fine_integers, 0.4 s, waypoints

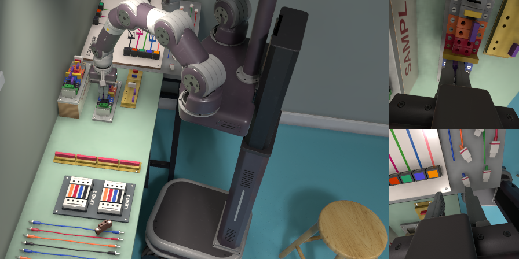R 328 -351 122, 0 0 -100, -98 -22 0, 37. L 466 -1 66, 0 0 -100, -98 -21 0, 7. Base. Camera -127 1296 1378, 12 -69 -72, -95 -28 11
32834,-35089,12175,-24479,19595,-4,3717,46557,-56,6644,-24434,19741,-28,693,0,0,0

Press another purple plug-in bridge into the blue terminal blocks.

32909,-35093,12167,-24479,19590,-7,3717,46593,-30,6838,-24430,19738,-81,646,-10,-9,-2
